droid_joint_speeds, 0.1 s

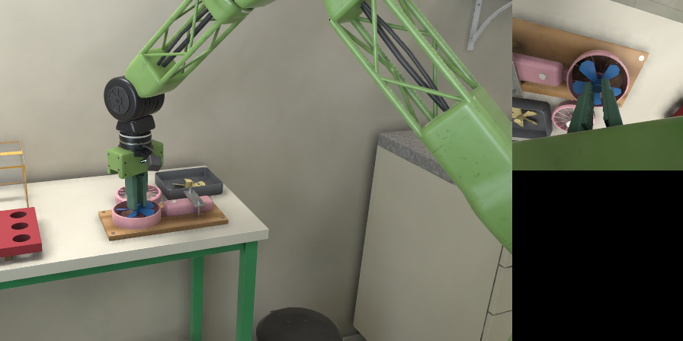R joints -9 42 93 0 45 9, 901 132 856, 0 0 -100, 0 100 0, 14. Torso joints 523. Camera 47 851 1369, 57 -75 -35, -78 -62 5

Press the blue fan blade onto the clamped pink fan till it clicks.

[0.00, 0.03, 0.01, 0.00, -0.04, 0.00, 1.00, 0.000]
